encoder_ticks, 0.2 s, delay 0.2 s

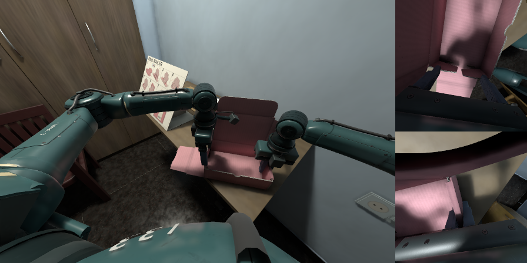R joints 81 38 -88 105 82 -87 63, 440 -135 21, 2 1 -100, 7 -100 -1, 10. L joints 84 32 -82 106 88 -91 -13, 422 78 74, 0 -8 -100, -100 -6 0, 93. Torso joints 368. Base. Camera 107 24 440, 73 21 -65, 28 -96 0
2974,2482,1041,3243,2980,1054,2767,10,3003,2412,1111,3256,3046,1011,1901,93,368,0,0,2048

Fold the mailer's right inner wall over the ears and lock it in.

2957,2478,1032,3228,2971,1068,2753,4,2991,2409,1099,3252,3034,1020,1899,95,366,0,0,2048
